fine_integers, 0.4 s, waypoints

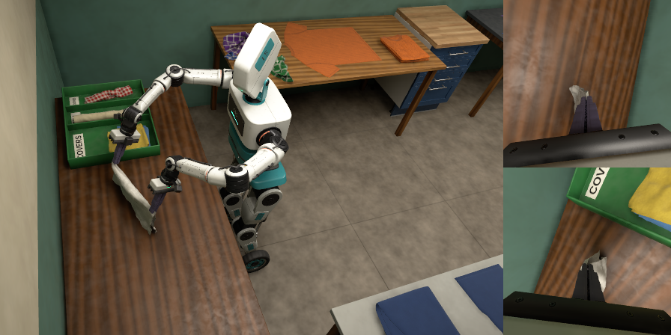R 687 -84 162, 41 14 -90, -85 -30 -43, 1. L 575 237 164, 42 14 -90, 85 30 44, 2. Base. Camera 687 1254 1606, -31 -59 -74, -93 34 12
68673,-8410,16205,-22498,15923,-3606,143,57532,23655,16376,16308,23092,5303,188,0,0,0

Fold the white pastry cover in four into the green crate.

66353,-9170,14678,-22499,15911,-3595,0,55218,22884,14898,16296,23106,5315,0,4,-11,-4
